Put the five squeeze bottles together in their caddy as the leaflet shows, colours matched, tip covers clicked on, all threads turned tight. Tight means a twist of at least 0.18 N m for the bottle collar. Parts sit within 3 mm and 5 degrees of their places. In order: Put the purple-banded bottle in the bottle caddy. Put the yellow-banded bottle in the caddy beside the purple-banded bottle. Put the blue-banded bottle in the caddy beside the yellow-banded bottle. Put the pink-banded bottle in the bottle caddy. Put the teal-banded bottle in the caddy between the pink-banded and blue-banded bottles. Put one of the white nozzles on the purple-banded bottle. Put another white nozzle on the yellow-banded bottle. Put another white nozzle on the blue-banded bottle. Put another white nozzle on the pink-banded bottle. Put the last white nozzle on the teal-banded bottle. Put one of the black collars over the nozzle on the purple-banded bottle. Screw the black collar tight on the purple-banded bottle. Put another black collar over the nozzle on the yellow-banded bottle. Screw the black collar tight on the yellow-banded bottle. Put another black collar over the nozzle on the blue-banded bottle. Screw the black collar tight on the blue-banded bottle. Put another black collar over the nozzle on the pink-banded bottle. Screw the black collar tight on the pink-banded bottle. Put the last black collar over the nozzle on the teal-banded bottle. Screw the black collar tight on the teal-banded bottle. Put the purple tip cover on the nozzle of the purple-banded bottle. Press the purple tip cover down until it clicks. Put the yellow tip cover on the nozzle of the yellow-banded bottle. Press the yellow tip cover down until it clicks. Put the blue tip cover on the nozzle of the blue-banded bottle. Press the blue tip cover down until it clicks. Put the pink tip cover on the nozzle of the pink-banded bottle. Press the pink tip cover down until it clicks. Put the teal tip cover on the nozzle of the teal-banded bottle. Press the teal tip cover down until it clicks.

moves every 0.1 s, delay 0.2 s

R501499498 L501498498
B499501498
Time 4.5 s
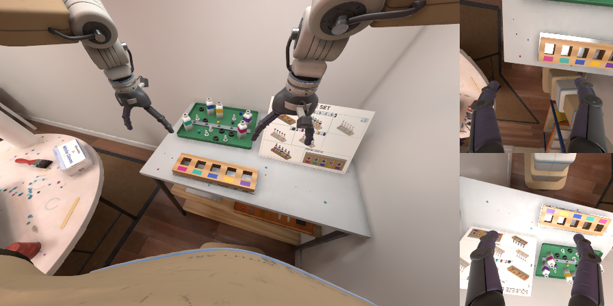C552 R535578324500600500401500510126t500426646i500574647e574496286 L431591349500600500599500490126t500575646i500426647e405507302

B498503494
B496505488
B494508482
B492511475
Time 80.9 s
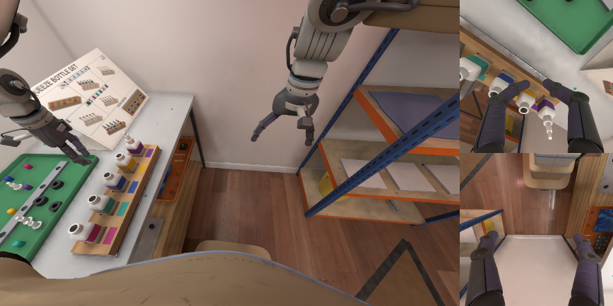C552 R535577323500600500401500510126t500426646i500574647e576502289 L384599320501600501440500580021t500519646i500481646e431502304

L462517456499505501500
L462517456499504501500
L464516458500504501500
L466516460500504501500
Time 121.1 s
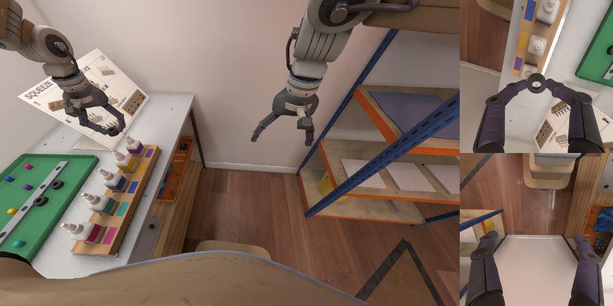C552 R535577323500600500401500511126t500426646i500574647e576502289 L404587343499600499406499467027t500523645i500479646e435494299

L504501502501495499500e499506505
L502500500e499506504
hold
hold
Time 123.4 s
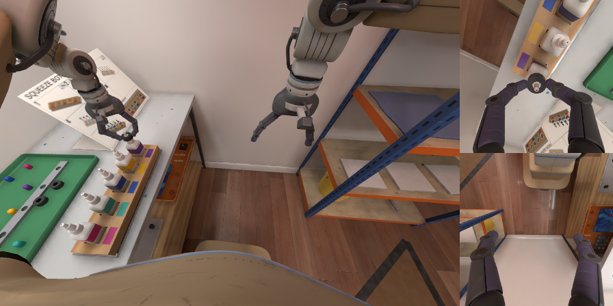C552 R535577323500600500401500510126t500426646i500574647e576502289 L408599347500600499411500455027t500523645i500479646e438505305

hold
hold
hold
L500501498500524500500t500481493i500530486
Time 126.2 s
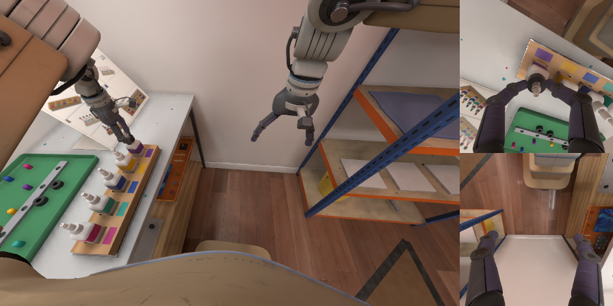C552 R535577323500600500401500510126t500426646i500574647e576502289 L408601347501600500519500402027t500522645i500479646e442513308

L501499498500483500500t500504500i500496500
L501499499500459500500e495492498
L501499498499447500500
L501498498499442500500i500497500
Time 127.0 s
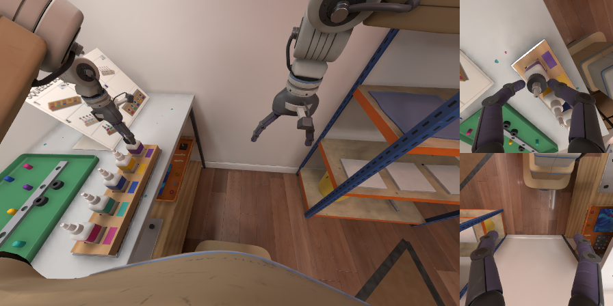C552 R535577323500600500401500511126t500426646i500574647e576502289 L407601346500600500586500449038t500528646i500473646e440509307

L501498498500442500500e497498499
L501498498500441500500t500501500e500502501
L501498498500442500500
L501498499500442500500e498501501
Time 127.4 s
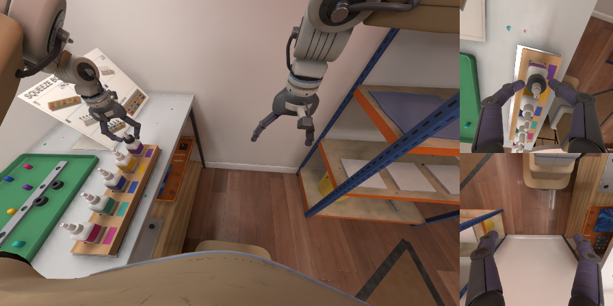C552 R535577323500600500401500511126t500426646i500574647e576502289 L408601347501600500595499532040t500528646i500472646e439506306

L501499498499441500500e500505502
L501499498499443500500e499504502
L501498499500442500500e498501501
L501498499500442500500e498502501
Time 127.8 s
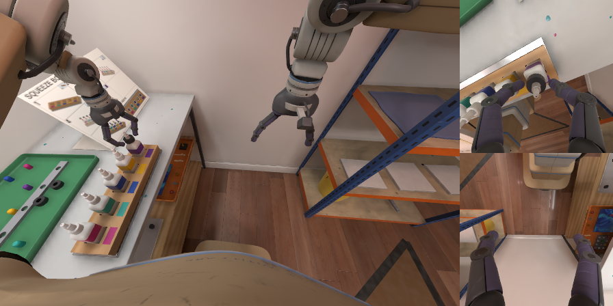C552 R535577323500600500401500510126t500426646i500574647e576502289 L408601346501600500526500597041t500529646i500472646e439507306

L501498498500441500500e499502501
L501498498500443500500
L500498499500442500500e498502501
L501499498499442500500e499505502
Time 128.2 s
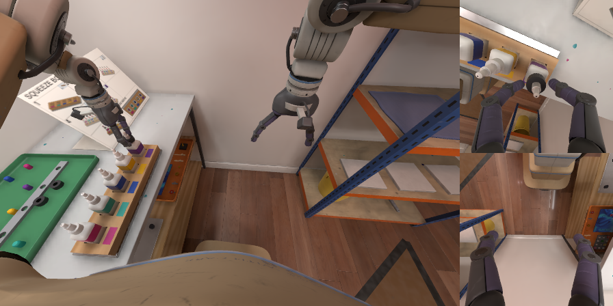C552 R535577323500600500401500511126t500426646i500574647e576502289 L408601346500600500453500588041t500529646i500472646e439506306

L501499498499441500500e500503501
L501498499500442500500e497501501
L501498499500442500500e498502501
L501498498500441500500
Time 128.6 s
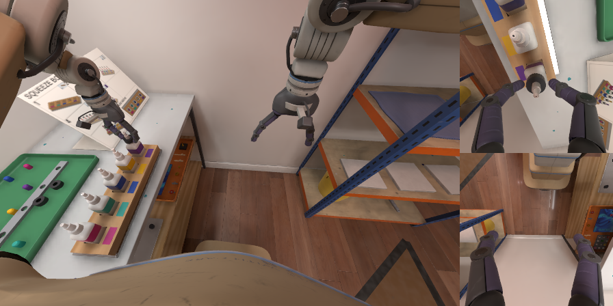C552 R535577323500600500401500511126t500426646i500574647e576502289 L407601346500600500401500511041t500529646i500472646e439506306

L501499498500443500500t500496500i500504500
L500498499500450500500
L500498499500457500500t500496500i500504500
L501498498500475500500t500496500i500504500
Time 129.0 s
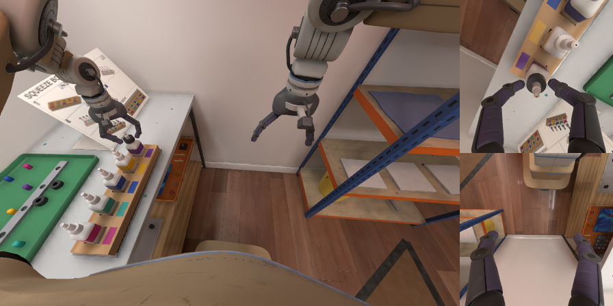C552 R535577323500600500401500511126t500426646i500574647e576502289 L408601347500600500419500442037t500527646i500473646e438504305

L501499498501491500500t500496500i500504500
Lt500501500i500504500
Lt500491497i500514495
L501498499500505500500t500480492i500529487
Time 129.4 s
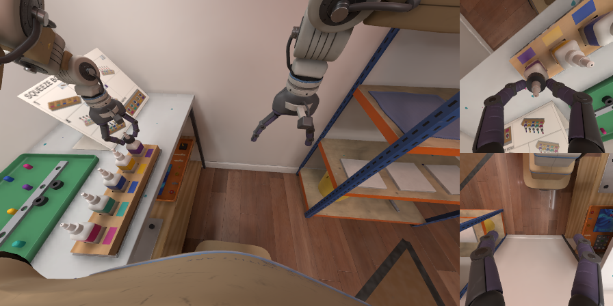C552 R535577323500600500401500511126t500426646i500574647e576502289 L407601346500600500441500419031t500524646i500476647e436502304

L501499499500525500500t500471487i500538479
L501499498500546500500
L501499498500557501500i500538480
L501499499500558501500
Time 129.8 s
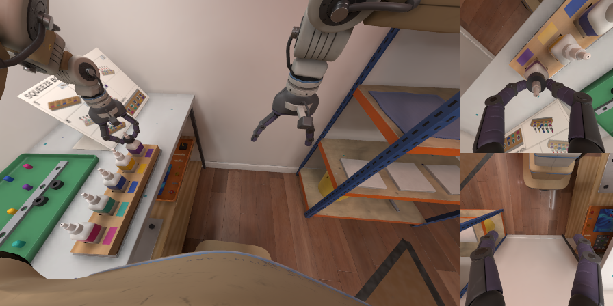C552 R535577323500600500401500511126t500426646i500574647e576502289 L407601347500600500423500437027t500522645i500479645e437503305

L501499498500559500500
L501499498500558500500
L500499498500558500500
L501499499500560500500
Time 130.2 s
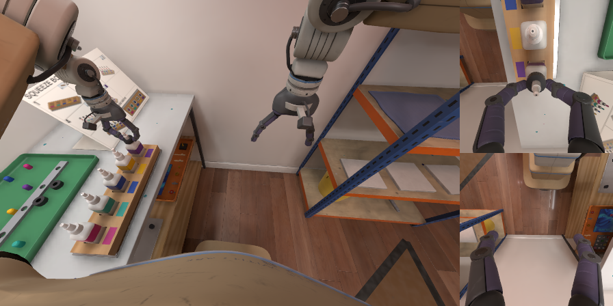C552 R535577323500600500401500511126t500426646i500574647e576502289 L407601346500600500404500527026t500521645i500479645e441509307

L501499498500559500500
L500499498500559501500e501506502
L500499498501558500500
L501499498501558500500e498502501
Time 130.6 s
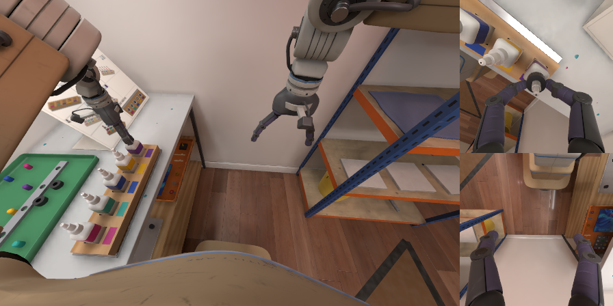C552 R535577323500600500401500511126t500426646i500574647e576502289 L407601346500600500461500592026t500521645i500479645e442513308

L501499499500558501500e497498500
L500499499500559501500
L500499499500558500500e498502501
L501499498500559500500e498502501
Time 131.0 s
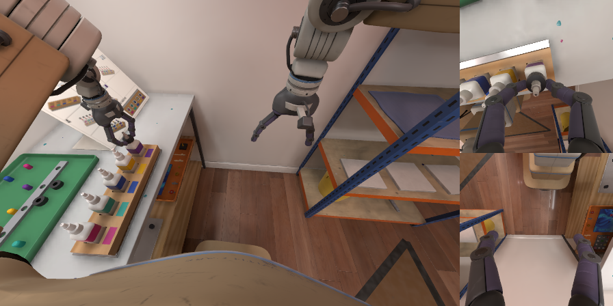C552 R535577323500600500401500511126t500426646i500574647e576502289 L408601347500600500534500594026t500521645i500479645e442513308

L501499498501560500500e498501501
L501499499501558500500e497501501
L501499499500558500500e496501501
L501499499500559500500e498502501
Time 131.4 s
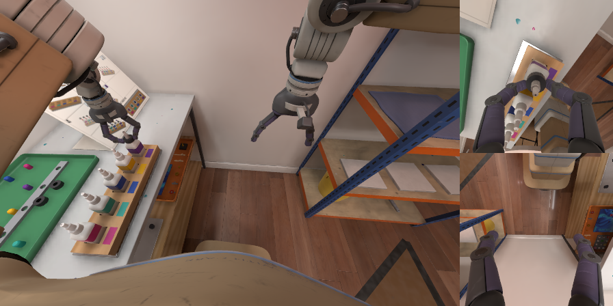C552 R535577323500600500401500511126t500426646i500574647e576502289 L407602347500600500597500524026t500521645i500479645e443513308

L501499498500558500500e498502501
L501499498500558500500e499501500
L501499498500558500500e498502501
L501499499500560500500t500480492i500530486e498502501
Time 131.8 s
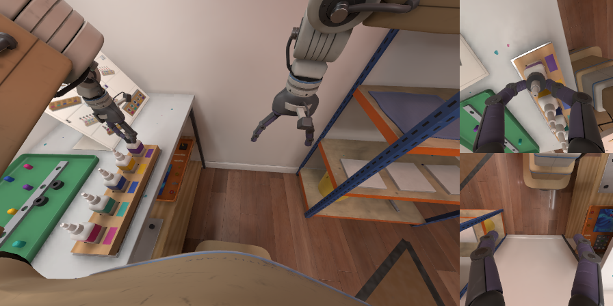C552 R535577323500600500401500511126t500426646i500574647e576502289 L407602346500600500587500450026t500521645i500479645e442514308

L501499499500560500500t500493498i500511497e499503501
L501499498500552500500t500501500i500499500
L501499498500521500500t500503500i500497500
L501499499500486500500t500504500i500497500
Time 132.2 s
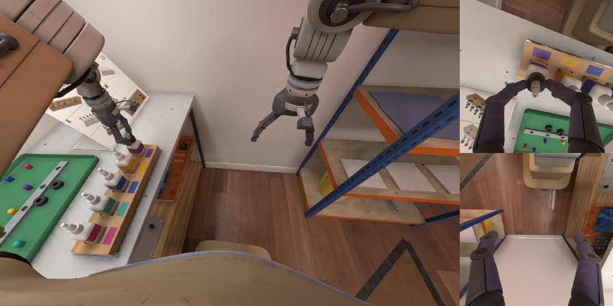C552 R535577323500600500401500510126t500426646i500574647e576502289 L408602347500600500519500402028t500522645i500478646e442514308

L500499499500460500500
L501498498501449500500t500501500i500498500e495489497
L500498498501444500500t500501500i500498500
L501498498500445500500i500498500
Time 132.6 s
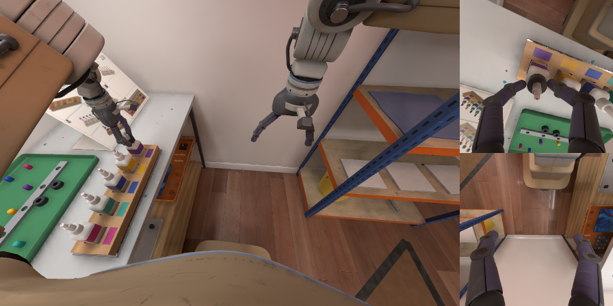C552 R535577323500600500401500511126t500426646i500574647e576502289 L407602346500600500553500415035t500526645i500475646e442512308

L501498498500445500500t500502501
L501498499500444500500i500498501
L501498499500444500500
L501498499500445500500t500501500
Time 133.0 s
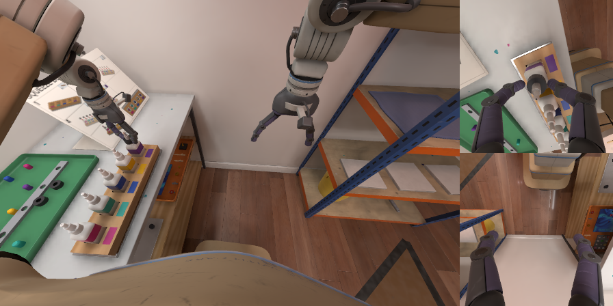C552 R535577323500600500401500511126t500426646i500574647e576502289 L408602346500600500596500471038t500528646i500473646e441509307

L501498498500444500500e497499500
L501498498500445500500e500503501
L501498498500445500500
L501498499500445500500e498501501
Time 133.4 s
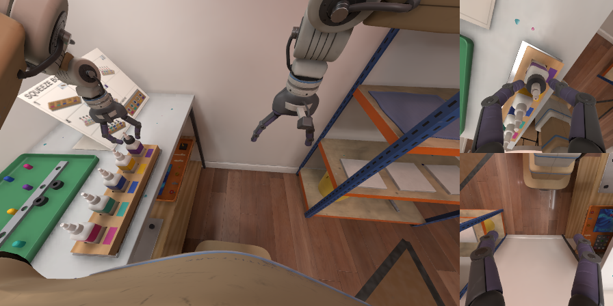C552 R535577323500600500401500511126t500426646i500574647e576502289 L407602346500600500586500552041t500529646i500471647e439506306

L501498499500444500500e500504502
L501498499500445500500e500504502
L501498498500445500500e499502501
L501498498500445500500t500495500i500505500
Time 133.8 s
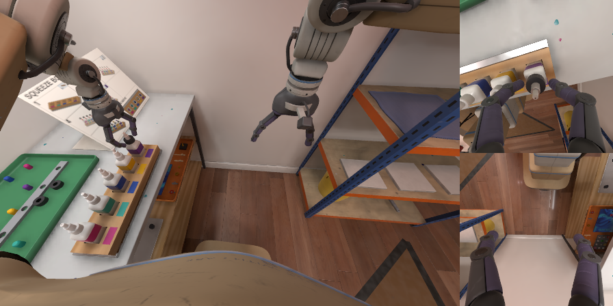C552 R535577323500600500401500510126t500426646i500574647e576502289 L408602347500600500520500598041t500529646i500471647e439506306

L501498499500452500500e498503502
L500498499500461500500i500506500
L501499498500476500500t500496500i500506500
Lt500495500i500506500
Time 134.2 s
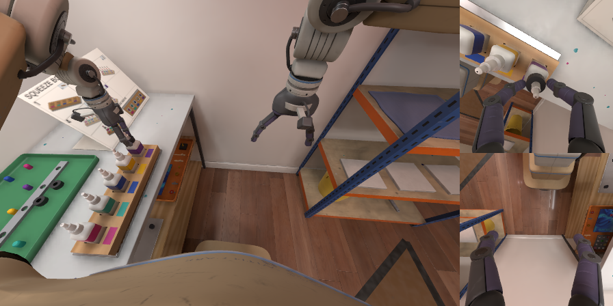C552 R535577323500600500401500510126t500426646i500574647e576502289 L407602347500600500447500585033t500525646i500475647e439506306

Lt500495499i500508498
Lt500485494i500524490
L500499499500504500500t500475489i500538480
L500499499500523500500t500473487i500540477
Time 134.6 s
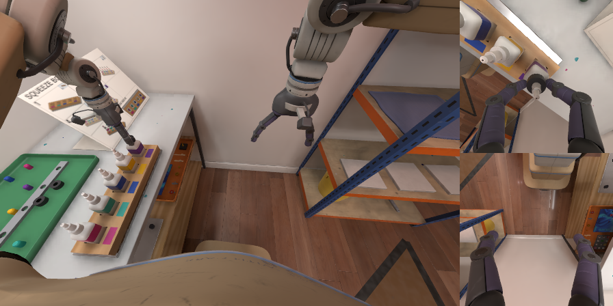C552 R535577323500600500401500511126t500426646i500574647e576502289 L408602346500600500436500577029t500523646i500477647e439506306

L501499499500544500500t500472487i500541477
L501499499500554500500
L501499498500555500500
L501499498501556500500
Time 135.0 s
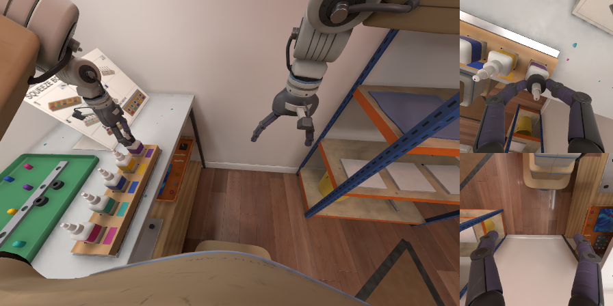C552 R535577323500600500401500511126t500426646i500574647e576502289 L408602347500600500475500597026t500521645i500479646e440508307

L501499498501556500500
L501499498500556501500e501507502
L501498498500556501500
L501498498500555500500e498502501
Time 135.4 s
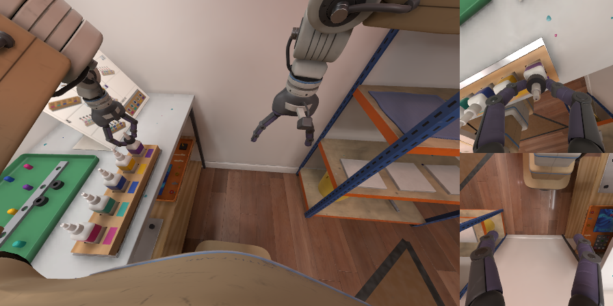C552 R535577323500600500401500511126t500426646i500574647e576502289 L407602347500600500563500577026t500521645i500479646e443514308

L501499499500554500500
L500499499500538500500e496501501
L501499498500523500500
L501498498500515500500e497498500
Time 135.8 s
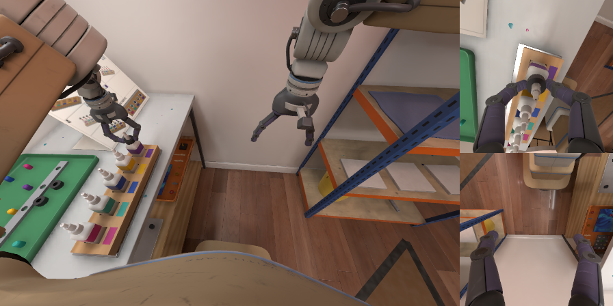C552 R535577323500600500401500510126t500426646i500574647e576502289 L407602347500600500599500516026t500521645i500479646e443514308

L501498498500514500500
L500498498500514500500
L501498498500514500500
L501499498501514500500
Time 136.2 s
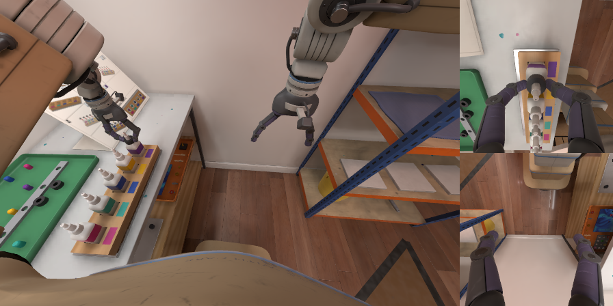C552 R535577323500600500401500511126t500426646i500574647e576502289 L407602346500600500600500494026t500521645i500479646e442514308

L500499499501513500500e498500500
L501498498500514500500
L501498498500514500500e497499500
L500499498500510501500
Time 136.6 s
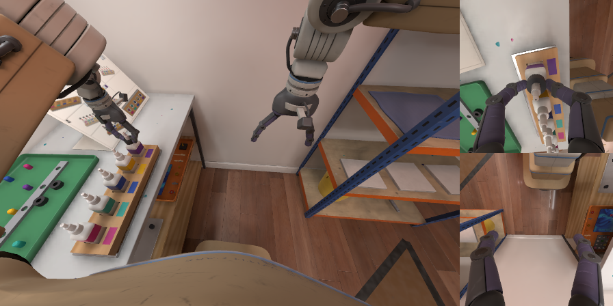C552 R535577323500600500401500511126t500426646i500574647e576502289 L407602346500600500596500473026t500522645i500479646e442514308

L500498498500507500500
L501498498500500500500
hold
hold
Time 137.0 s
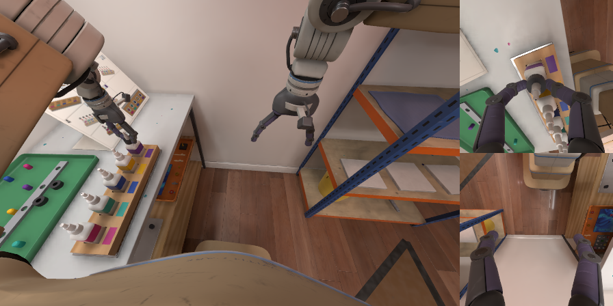C552 R535577323500600500401500511126t500426646i500574647e576502289 L407602346500600500593500464026t500522645i500479646e442514308

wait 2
Lt500476489i500536482
Lt500490497i500516495
Lt500501500i500499500
Lt500503500i500498500
Lt500503500i500497500
hold
L501498499t500503500i500497500
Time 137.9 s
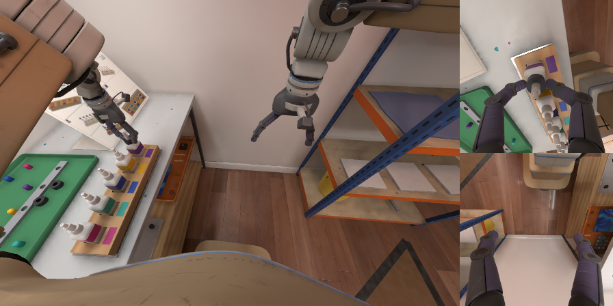C552 R535577323500600500401500511126t500426646i500574647e576502289 L407602346500600500594500466033t500525646i500476647e443514308

L501488499t500505500i500495500
L500476498500499500500i500495500e496485495
L498463497500494500500t500503500e492473490
L494455495500486500500e487469488
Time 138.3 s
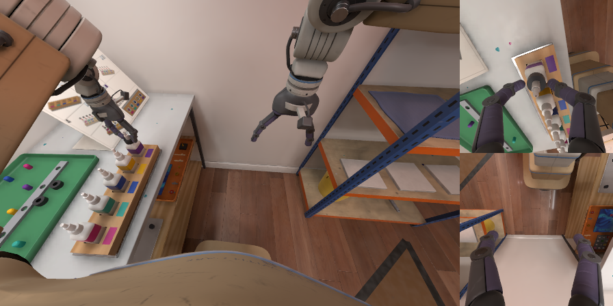C552 R535577323500600500401500511126t500426646i500574647e576502289 L407597346500600500594500467042t500529646i500471647e442511307

L479469488500476500500e482479492
L463496481500468500500e475493499
L453515477500464500500
L451524477500464500500
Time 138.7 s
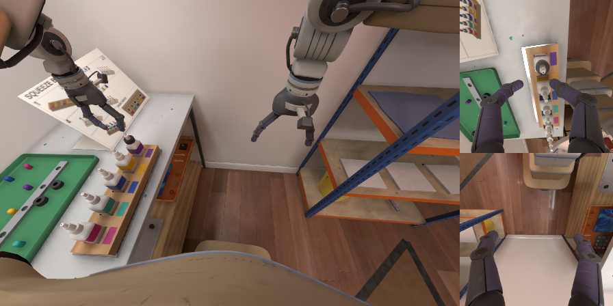C552 R535577323500600500401500510126t500426646i500574647e576502289 L401586344500600501600500492044t500530646i500470647e438502304

L453527477499465500500
L453527476500464500500
L454526477500465501500
L455526477500466501500
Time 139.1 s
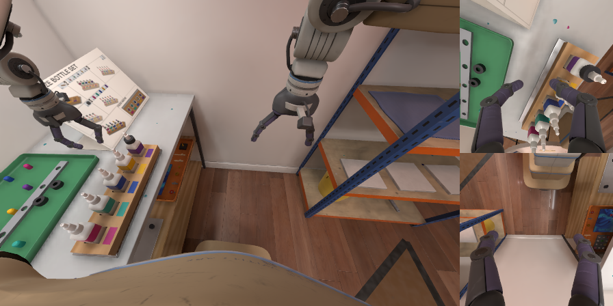C552 R535577323500600500401500511126t500426646i500574647e576502289 L380597334501600500590499545044t500530646i500470647e425504305

L454527477500465501500
L453527477500464501500
L456525479500467501500
L459524479501469501500
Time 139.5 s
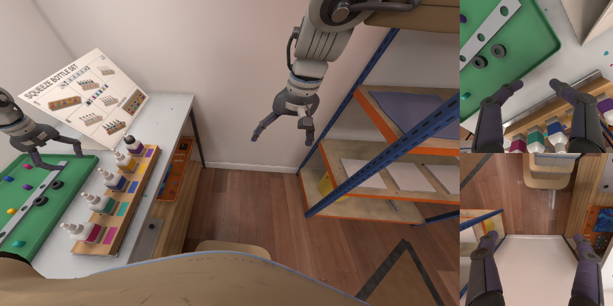C552 R535577323500600500401500511126t500426646i500574647e577502289 L358610323501600500549500587044t500530646i500470647e403513303

L466519483501474501500
L474514487500479501500
L483509491500486501500
L490504494501492501500
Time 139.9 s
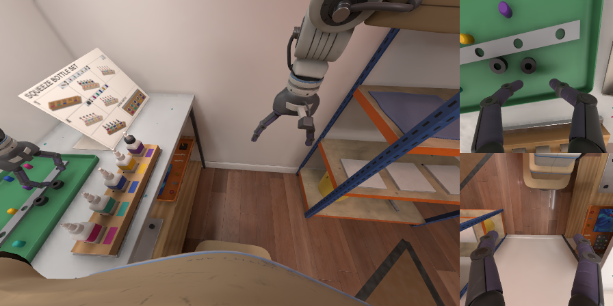C552 R536577323500600500401500510126t500426646i500574647e577502289 L343619317501600500514500599044t500530646i500470647e390519298

L495501496501496501500
hold
L501499498500500500500
hold
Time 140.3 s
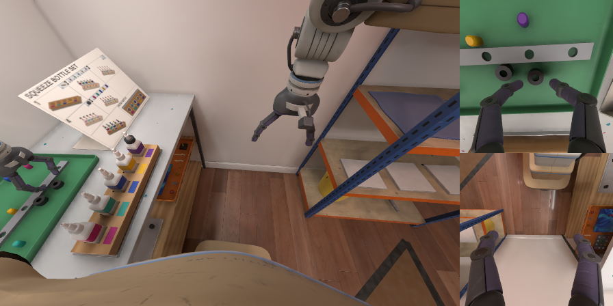C552 R536577323500600500401500510126t500426646i500574647e577502289 L339622315500600500503500600044t500530646i500470647e385522295

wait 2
L502506498
L502513498t500496501i500505500
L501514498
L501511498t500496500i500505500
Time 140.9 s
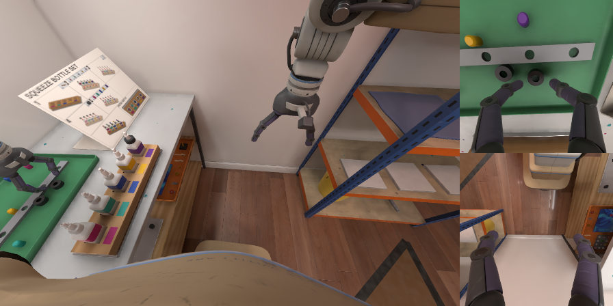C552 R535577323500600500401500511126t500426646i500574647e577502289 L339624315500600500503500600044t500530646i500470647e384525295

L501505498t500494500i500505500
L501500499t500494500i500505500
Lt500495500i500505500
Lt500498499i500504499
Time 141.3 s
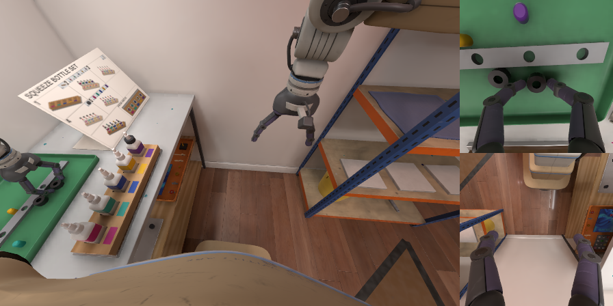C552 R536577323500600500401500511126t500426646i500574647e577502289 L339629315500600500503500600034t500525646i500475647e384528295

L502496499500499500500t500493497i500512496
L504486499500496500500t500488495i500519493
L509475500500491500500t500487495i500520492
L523469503500480500500t500487496i500520493
